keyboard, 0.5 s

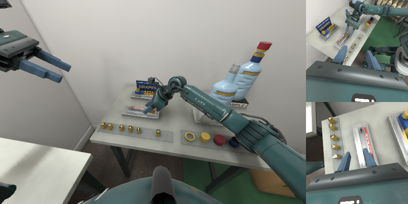R -32 397 412, -63 77 12, 18 0 98, 40. L -256 137 289, 74 65 16, 22 0 -98, 57. Base. Camera 1237, 0 65 76, 100 0 0

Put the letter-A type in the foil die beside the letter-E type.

R> a64 f10 s68 e3 j1
